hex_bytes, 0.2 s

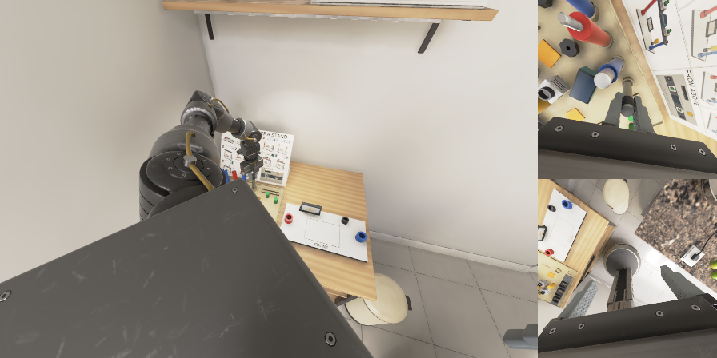R 341 297 -53, 0 100 0, 53 0 -85, 110. L -85 722 649, 0 100 0, 82 0 57, 19. Base. Head 58 49. Camera 833, 0 75 66, 100 0 0

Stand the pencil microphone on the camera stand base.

800800800800800800000800800800800800800FFF800800800800800
